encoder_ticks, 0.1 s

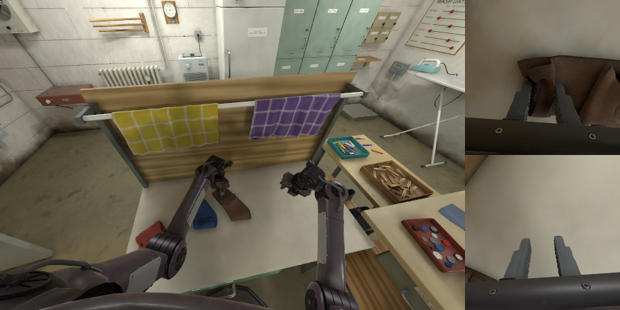R joints 15 -4 10 93 -58 -85 69, 563 -176 911, 35 13 -93, -30 -92 -24, 30. L joints 24 -4 -4 65 -18 -90 -14, 565 144 815, -1 -3 -100, -61 -79 3, 28. Torso joints 811. Base. Head 9 45. Camera 136 12 1525, 70 11 -71, 15 -99 0
2215,2006,2161,3103,1383,1086,2837,30,2325,2007,2003,2790,1842,1021,1883,28,811,0,0,2048,2145,2556

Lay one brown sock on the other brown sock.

2216,2006,2161,3103,1383,1086,2836,30,2319,2007,1998,2791,1843,1025,1887,25,810,0,0,2048,2145,2556
